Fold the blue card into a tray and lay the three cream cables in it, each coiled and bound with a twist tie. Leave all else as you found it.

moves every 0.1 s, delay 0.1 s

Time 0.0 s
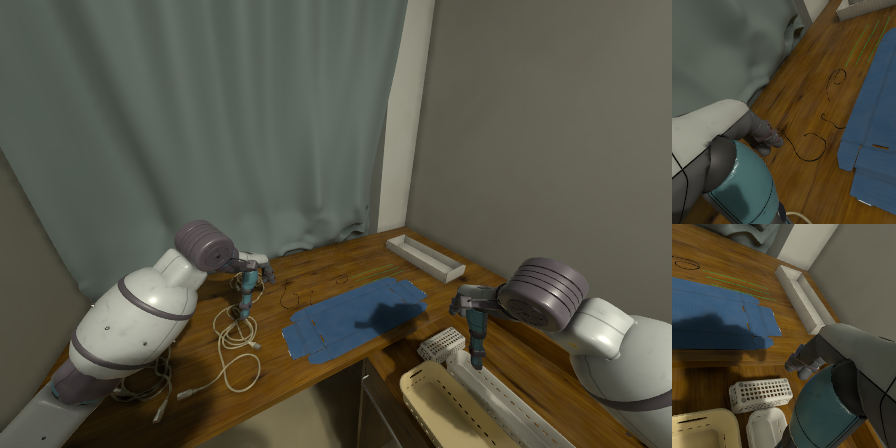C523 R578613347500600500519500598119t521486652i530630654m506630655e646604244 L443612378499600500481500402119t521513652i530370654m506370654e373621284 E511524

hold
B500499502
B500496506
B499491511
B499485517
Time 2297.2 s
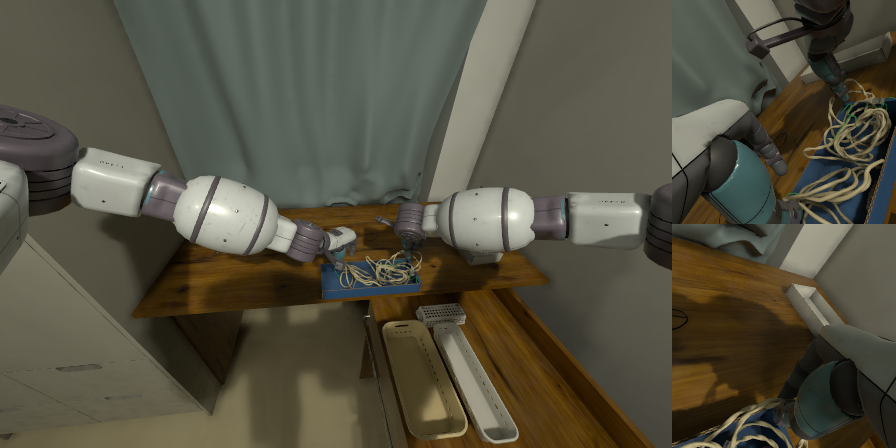C535 R568643403502600501567498575000t522555652i524573654m509555581e627544311 L508633386515597521443526422019t522469653i522414655m509446593e392526323 E500536

L503510511500514500500e506499503
L503509509500511499500e506502503
L502509507500508499500e504506503
L501510505500506500500e503508503
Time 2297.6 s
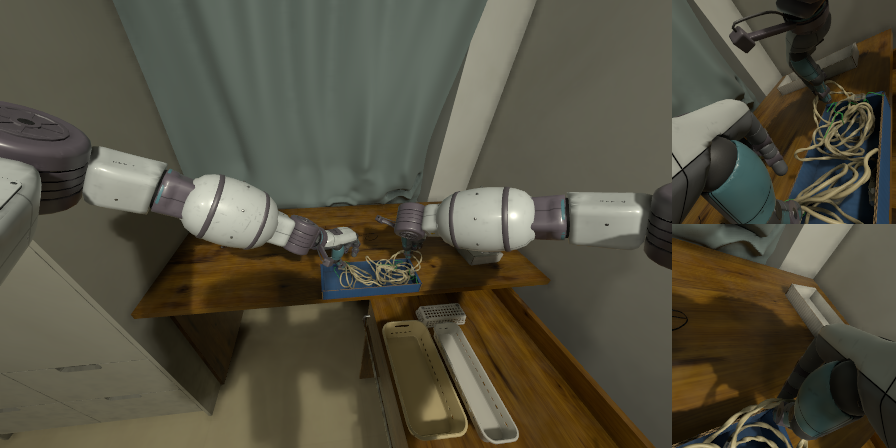C535 R568643404501600501567498575000t522555652i524573654m509555581e627544311 L510637390519597518429526434019t522469653i522414655m509446593e394526325 E500536

L500511502e501509502
L501508502500501500500
L501510500
L500510500
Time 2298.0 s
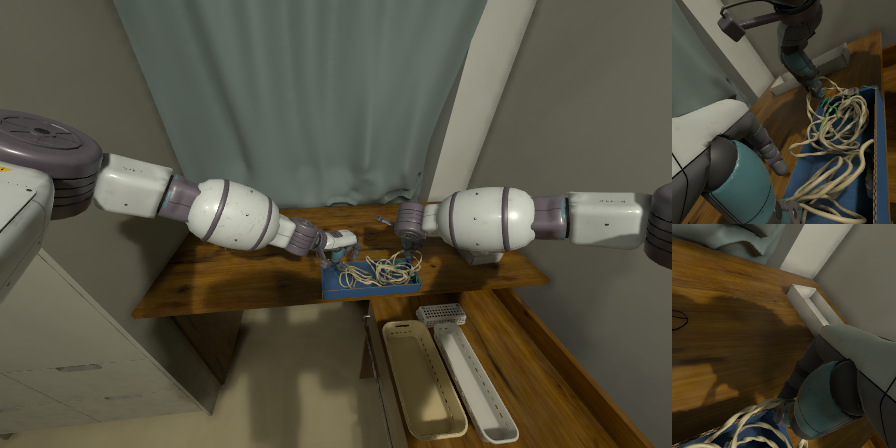C535 R568643403502600501567498575000t522555652i524573654m509555581e628544311 L510641391519597517427525437019t522469653i522414655m509446593e396529325 E500536

L499509500t500500501
L500510500
L500510500
L500509500
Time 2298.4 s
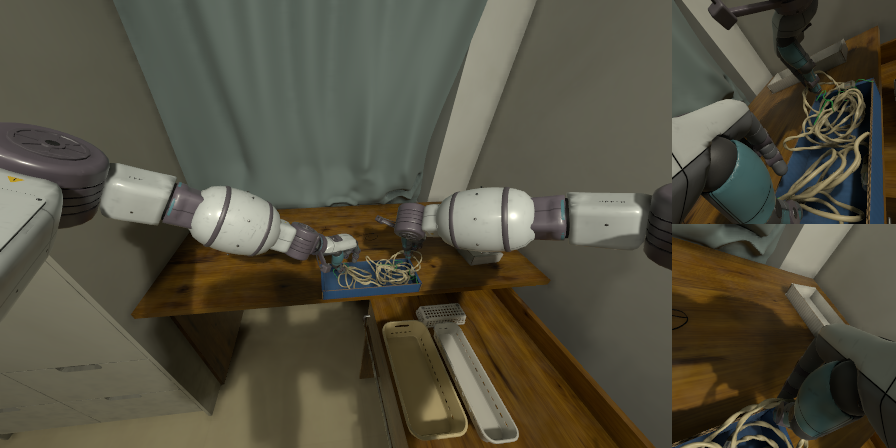C535 R568643403502600501567499575000t522555652i524573654m509555581e628544311 L510645391519597517426525437019t521470654i522414655m509446593e396533326 E500536

L500506500
hold
Lt500499500
Lt500496500i500503500
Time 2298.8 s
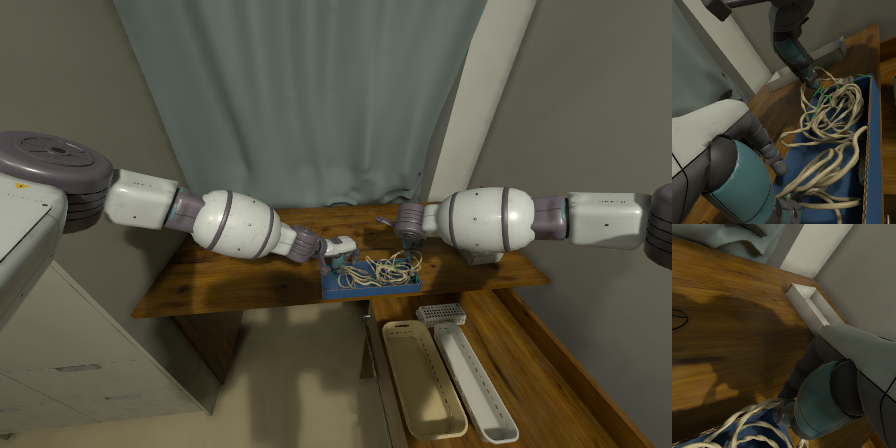C535 R568643403502600501567499575000t522555652i524573654m509555581e628544311 L510648391519597517426525437019t521470654i522414655m509446593e395536326 E500536

Lt500493500i501506500
Li501506500
Lt500494500i501506500
Lt500494500i500506500
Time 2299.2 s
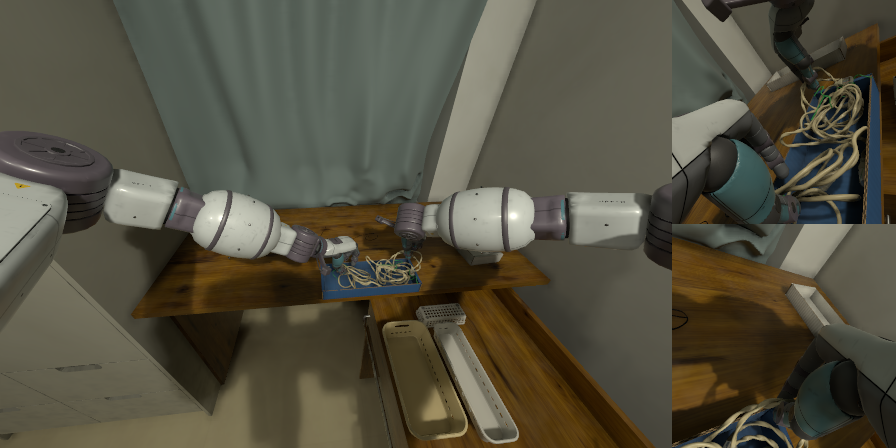C535 R568643403502600501567499575000t522555652i524573654m509555581e627544311 L510647391519597517426525437010t521464654i523420655m509446593e395536326 E500536

Lt500495500i500506500
Lt500494500i500506500
Lt500494500i501506500
Lt500494500i501506500
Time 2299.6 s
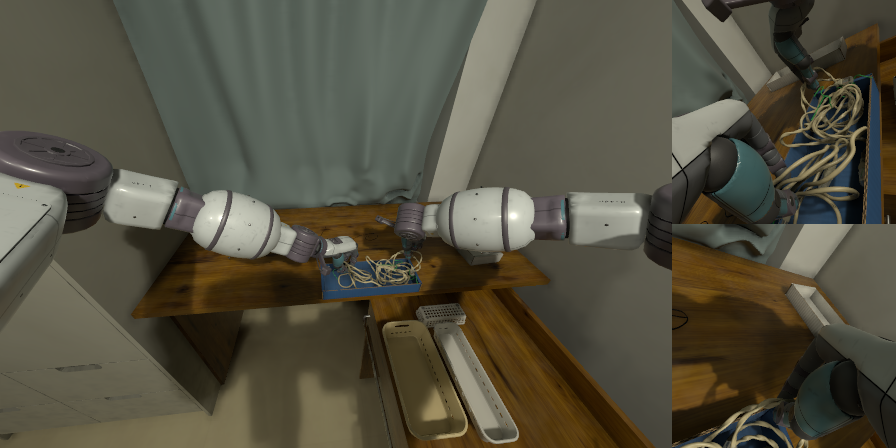C535 R568643403502600501567499575000t522555652i524573654m509555581e627544311 L510647391519597517426525437001t521457654i524427655m509446593e395536326 E500536

Lt500494500i501506500
Lt501494500i501506500
Lt501494499i501506499
Lt500492499i501507498
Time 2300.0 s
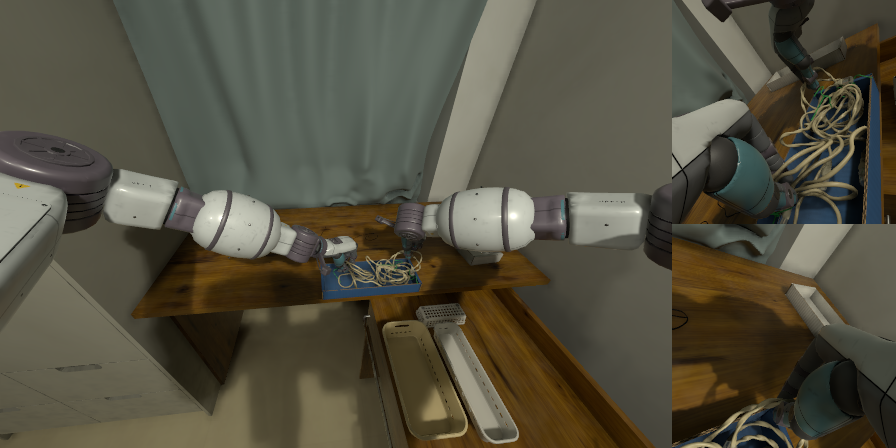C535 R568643403502600501567499575000t522555652i524573654m509555581e627544311 L510647391519597517426525437000t521453654i525432656m509446593e395536326 E500536

Lt500493498i500505499m500500499
Lt501489496i501509497m500500497
Lt501485495i502515495m500501496
Lt502484495i503515495m500501496
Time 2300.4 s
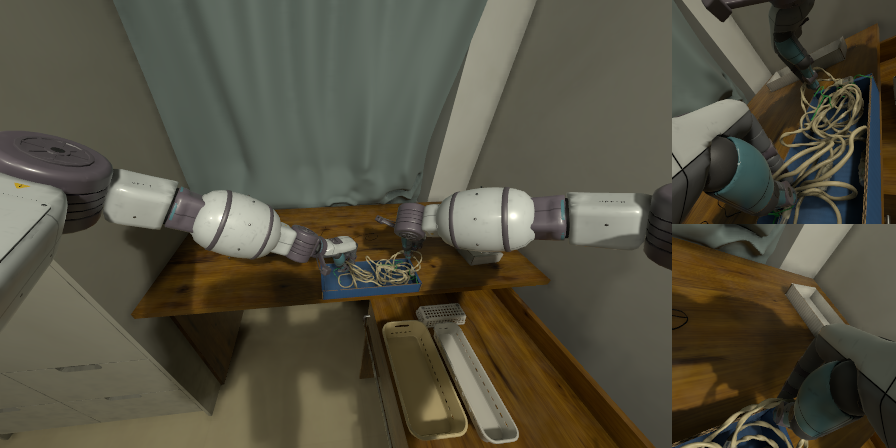C535 R568643403502600501567499575000t522555652i524573654m509555581e628544311 L510647391519597517427525437000t521452654i525433656m509446592e395536326 E500536

Lm500500496
Lm500500496
Lm500500496
Lm500500496
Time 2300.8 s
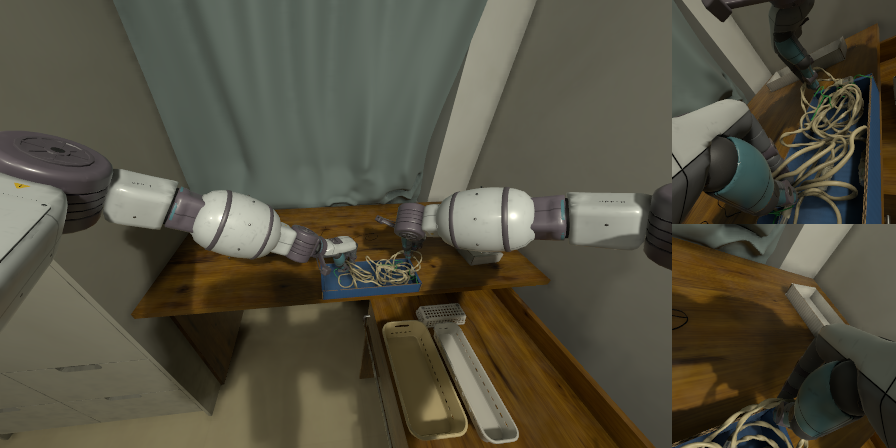C535 R568643403502600501567499575000t522555652i524573654m509555581e628544311 L510647391519597517427525437000t522451654i526432656m509446586e395536326 E500536

Lm500500496
Lm500500496
Lm500500496
Lm500499497
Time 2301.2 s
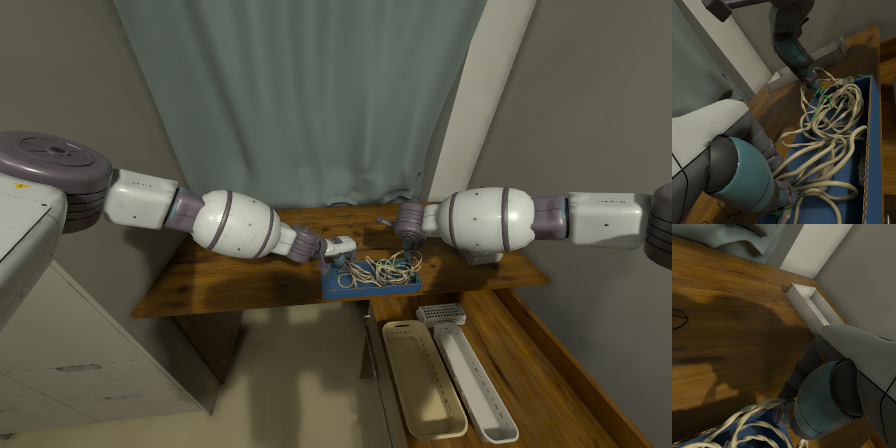C535 R568643403502600501567499575000t522555652i524573654m509555581e628544311 L510647391519597517427525437000t522451654i526432656m509446581e395536326 E500536

hold
Lm500498499
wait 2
L497499498500496500500
L493498496500492500500
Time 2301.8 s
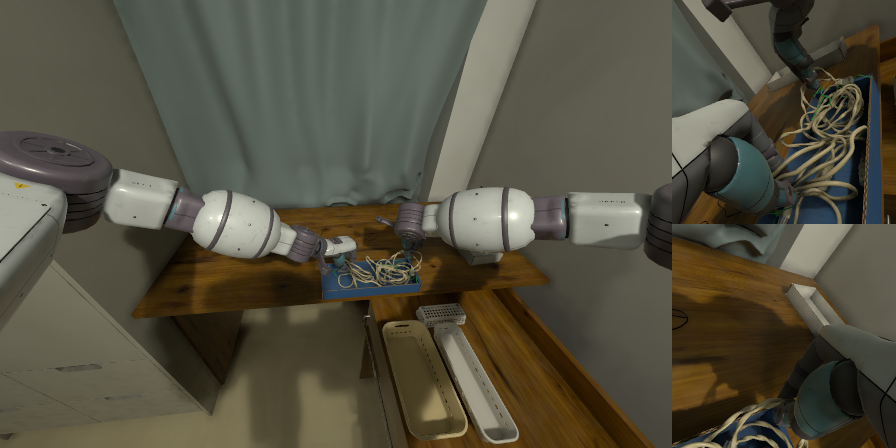C535 R568643403502600501567499575000t522555652i524573654m509555581e628544311 L510647391519597517426525437000t522451654i526432656m509444579e395536326 E500536

L492498495500491500500
L491498495500491500500
L491500495500490500500
L492501495500490500500
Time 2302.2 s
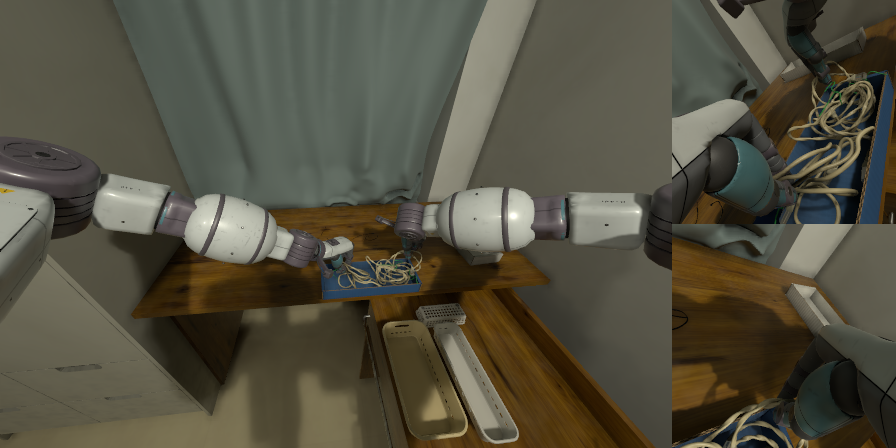C535 R568643403501600501567499575000t522555652i524573654m509555581e628544311 L506646389517597519436525428000t522451654i526432656m509444579e392537324 E500536

L492503496500490500500
L492504496500491500500e496507498
L492505496500491500500e496507498
L493504496500491500500e497507498
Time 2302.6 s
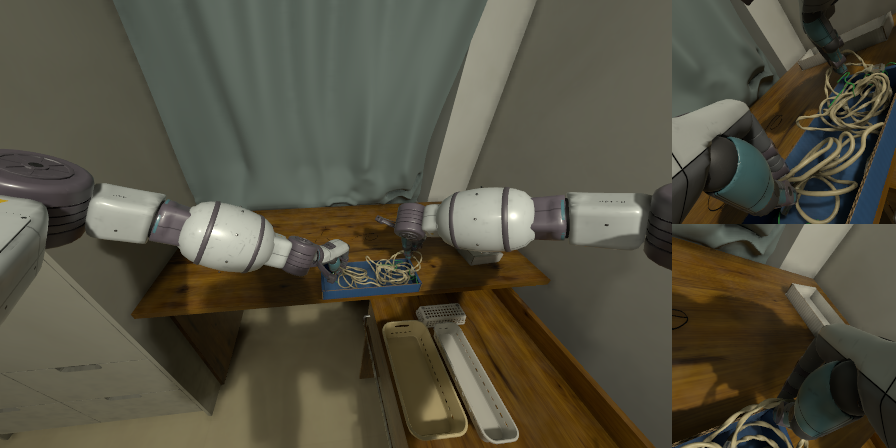C535 R568643403501600501567499575000t522555652i524573654m509555581e628544311 L503647388514597521447525419000t522451654i526432656m509444579e388541323 E500536

L495503497500494500500
hold
hold
hold
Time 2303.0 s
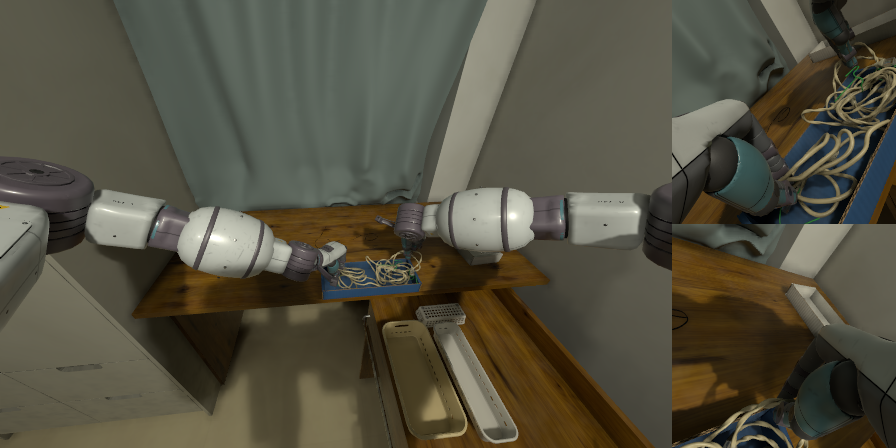C535 R568644404502600501567499575000t522555652i524573654m509555581e627544311 L501649387513597522452526416000t522451654i526432656m509444579e387543322 E500536

hold
Lt501485495
Lt500493497i500507497m500501503
Lt500508499i498492499m500502509
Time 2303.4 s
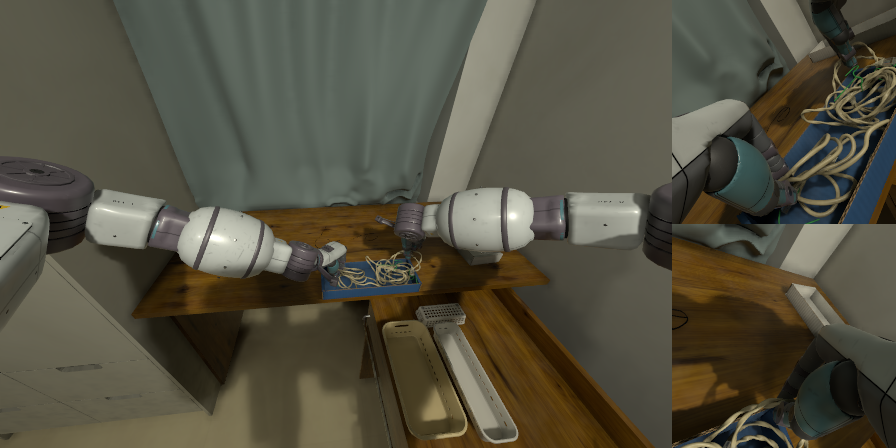C535 R568643404502600501567499575000t522555652i524573654m509555581e627544311 L501649387513597522452525416000t522451654i526432656m509444579e387543322 E500536

Lt500518499i497483499m500500510
Lt500520499i497481499m500500508
Li498486500m500500503
Lt500506500i499495500m500500503
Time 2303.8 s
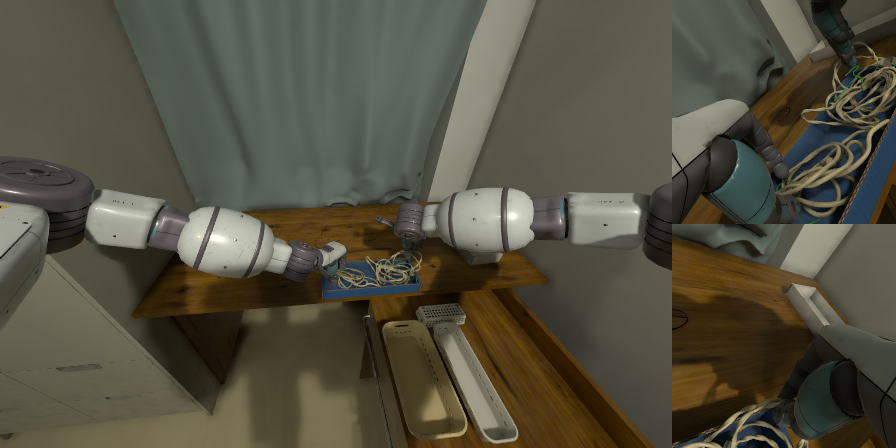C535 R568643404502600501567499575000t522555652i524573654m509555581e627544311 L501649387513597522452525416012t522465653i523419655m509445589e387543322 E500536

hold
Lm500500502
Lm500500502
hold
Lm500500501
hold
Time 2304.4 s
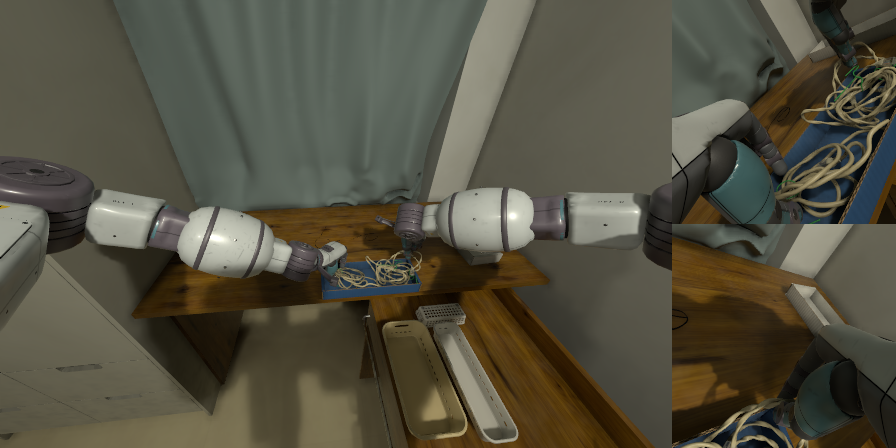C535 R568643404502600501567499575000t522555652i524573654m509555581e627544311 L501649387513597522452525416021t521471653i522413655m509445593e387543322 E500536

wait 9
L500499500
L500495500
L500491500
L501489500
L501489500
